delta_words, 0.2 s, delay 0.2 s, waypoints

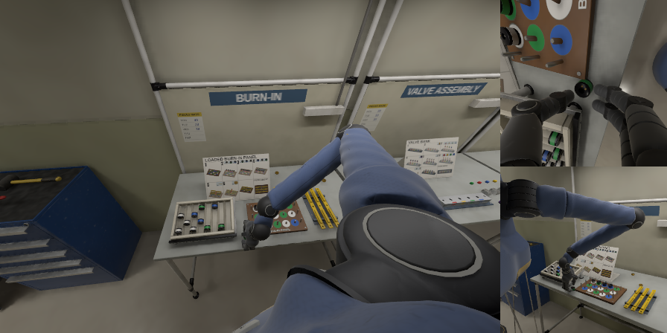R -24 851 444, -25 89 38, 11 41 -90, 32, tips 0 -28 177, 15 27 178, -15 26 178. Base. Camera 891, 0 64 77, 100 0 0

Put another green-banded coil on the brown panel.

R down 5 away 10 tipnear 12 cw 1 tipright 8 open 11t500494500i500506500m500506500 B500500500
